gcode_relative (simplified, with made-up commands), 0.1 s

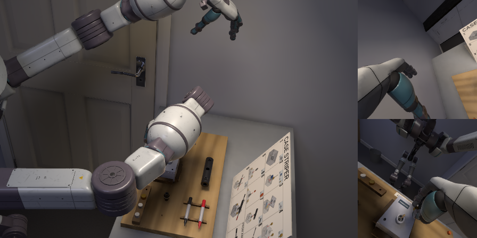R 735 26 97, -3 0 -100, -96 27 3, 8, tips 21 43 153, 34 71 155, 9 72 155. L 940 195 477, -16 34 -93, -99 -4 16, 119, tips 21 14 152, 30 -130 154, 6 -130 154. Base. Camera 548 -1089 1157, 17 76 -63, 98 -17 6

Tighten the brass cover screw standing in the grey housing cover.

T1 G91 G1 X-0.4 Y-0.1 Z0.4 A0.3 B-0.1 C-11.1 S0.0
T1 M100 (index) -0.1 -1.4 -0.9
